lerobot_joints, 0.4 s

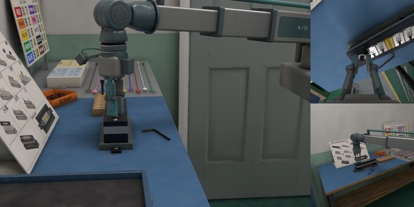R joints -28 95 174 174 0 -95 -124, 759 378 943, -1 0 -100, -47 -88 0, 19. Torso joints 609. Base. Camera 743 1370 1217, -8 -96 -25, -100 8 0
{"j1.pos": -28.0, "j2.pos": 95.1, "j3.pos": 173.8, "j4.pos": 173.8, "j5.pos": 0.1, "j6.pos": -95.4, "j7.pos": -124.1, "grip.pos": 20, "t1.pos": 608.9, "forward.pos": 0.0, "left.pos": 0.0, "turn_left.pos": 0.0}

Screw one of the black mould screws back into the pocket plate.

{"j1.pos": -28.1, "j2.pos": 95.1, "j3.pos": 173.9, "j4.pos": 173.9, "j5.pos": 0.0, "j6.pos": -95.4, "j7.pos": -140.0, "grip.pos": 0, "t1.pos": 608.9, "forward.pos": 0.0, "left.pos": 0.0, "turn_left.pos": 0.0}
